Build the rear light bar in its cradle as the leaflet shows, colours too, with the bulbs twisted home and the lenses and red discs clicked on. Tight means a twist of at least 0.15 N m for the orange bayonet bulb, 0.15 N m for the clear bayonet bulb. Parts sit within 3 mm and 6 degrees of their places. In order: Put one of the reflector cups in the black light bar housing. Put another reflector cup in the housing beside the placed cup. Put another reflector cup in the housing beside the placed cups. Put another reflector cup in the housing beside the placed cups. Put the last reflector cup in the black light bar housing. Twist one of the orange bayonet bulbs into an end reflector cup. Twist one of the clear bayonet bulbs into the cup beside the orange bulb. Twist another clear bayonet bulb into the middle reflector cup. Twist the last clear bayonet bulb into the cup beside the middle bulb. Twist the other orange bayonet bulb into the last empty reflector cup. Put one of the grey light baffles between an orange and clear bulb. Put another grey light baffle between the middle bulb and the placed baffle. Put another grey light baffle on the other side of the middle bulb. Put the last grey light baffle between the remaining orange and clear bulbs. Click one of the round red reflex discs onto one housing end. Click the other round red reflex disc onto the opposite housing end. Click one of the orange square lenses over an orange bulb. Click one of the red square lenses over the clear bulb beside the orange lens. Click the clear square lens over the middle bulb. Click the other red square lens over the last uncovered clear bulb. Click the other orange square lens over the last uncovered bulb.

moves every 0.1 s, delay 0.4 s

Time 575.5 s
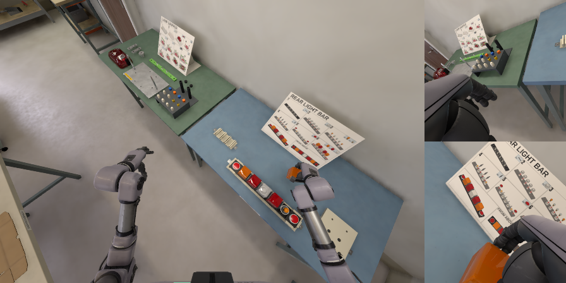C566 R609688285503600499548499588050t515514624i523579625m505580625r488542556l473539552e599639184 L422665296500600500500500400096t515512623i526395624m505394625r484394622l460398603e422650198 E500566

R486504450498510499500
R487508453498509499500
R490516466499506500500
R495526483499503500500
R500529496
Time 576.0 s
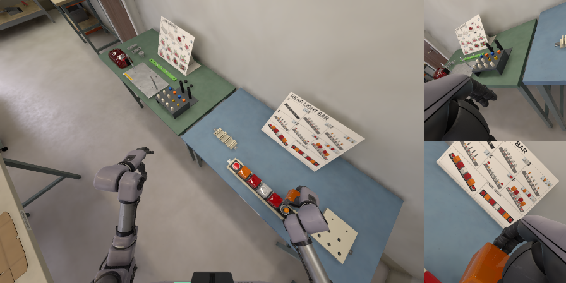C566 R602688257506600496565500576050t515514624i523579625m505580625r488543555l472540551e590632160 L422665296500600500500500400096t515512623i526395624m505394625r484394622l460398603e422650198 E500566

R500526500
R500517500
R500508500
hold
Rt504527495
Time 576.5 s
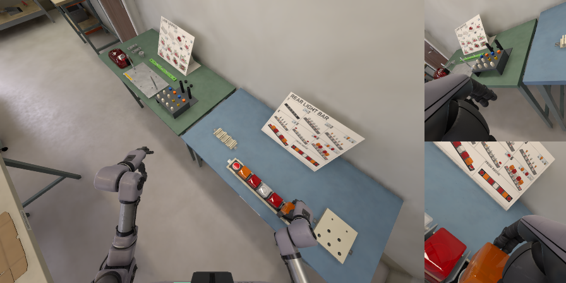C566 R598699245506600493570500571050t515514624i523579625m505580625r488543555l472540551e576630150 L422665296500600500500500400096t515512623i526395624m505394625r484394622l460398603e422651198 E500566

hold
R499501500
R499503500501500500500
R499505500501501500500
R500504499
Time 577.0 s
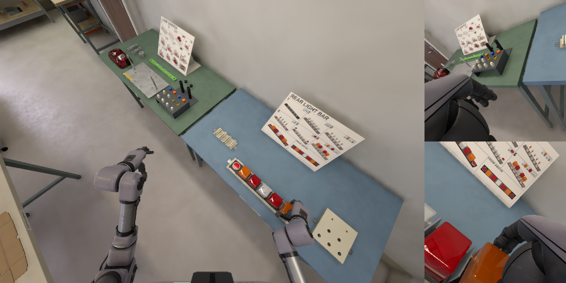C566 R598703245506600493570501571050t515514624i523579625m505580625r488543555l472540551e574632151 L422665296500600500500500400096t515512623i526395624m505394625r484394622l460398603e422651198 E500566

R500503499
R501502499
R500502500501500499500t501527494
R498502501502500498500
R497502502503500498500
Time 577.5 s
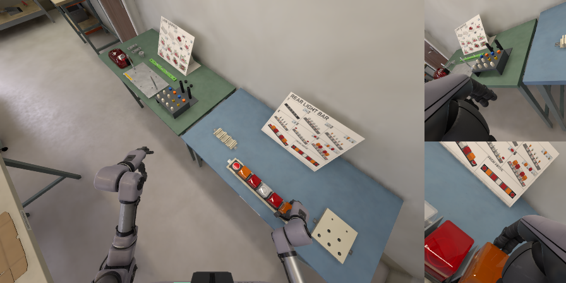C566 R598704244506600494571500571050t516514625i523579625m505580625r488543555l472540551e573632152 L422665296500600500500500400096t515512623i526395624m505394625r484394622l460398603e422650198 E500566

R498502500504500499500
R500503498506499500500
R501504497506499501500
R502504497505500503500
R500503497504500503500
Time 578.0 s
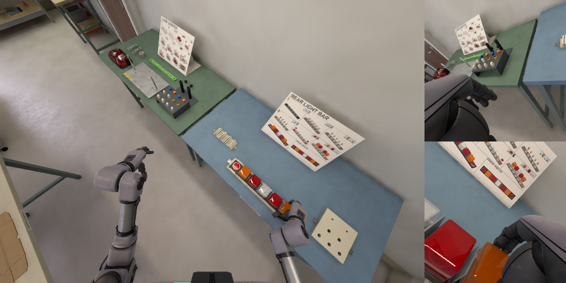C566 R598706245508600497571496571050t515514624i523579625m505580625r488543555l472540551e571633151 L422665296500600500500500400096t515512623i526395624m505394625r484394622l460398603e422650198 E500566

R499502497
R499502498499500501500
R501503500498500503500
R502504502496500504500
R503504502496500504500
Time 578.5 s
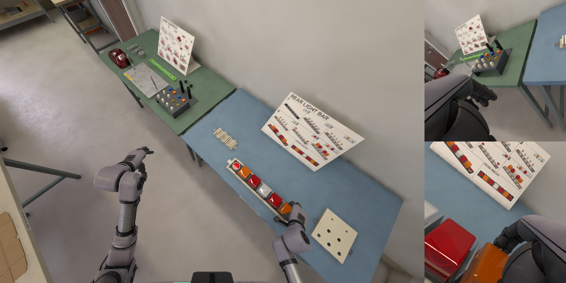C566 R598707244506600506570492570050t515514624i523579625m505580625r488543555l472540551e574629148 L422665296500600500500500400096t515512623i526395624m505394625r484394622l460398603e422651198 E500566

R502505502497499503500
R501505501
R501505500
R500506500
R500507499
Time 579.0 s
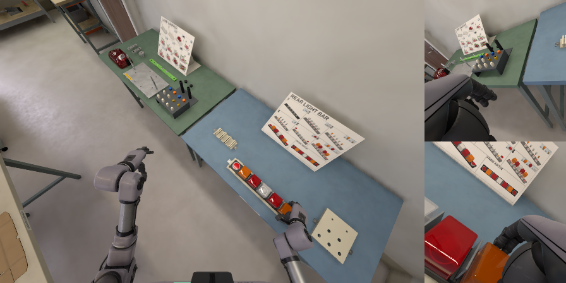C566 R598709244500600501571499571050t515514624i523579625m505580626r488543555l472540551e576630150 L422665296500600500500500400096t515512623i526395624m505394625r484394622l460398603e422651198 E500566

R500508499
R500509499
R499500500
R499499499
hold
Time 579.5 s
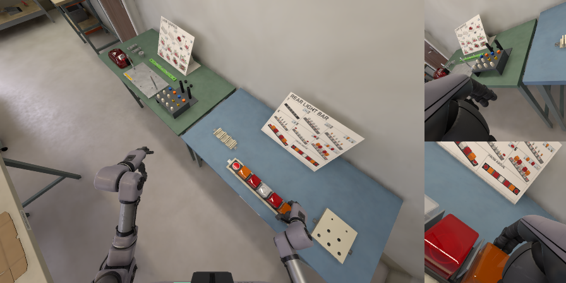C566 R598710244499600501570500571050t515513624i523578625m505579625r488543555l472540551e576631151 L422665296500600500500500400096t515512623i526395624m505394625r484394622l460398603e422650198 E500566

hold
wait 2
Rt501518498i499491499m500492498
R500500499t500504500i500498500m500498500
Rt500499500i500501500m500501500
R500499499
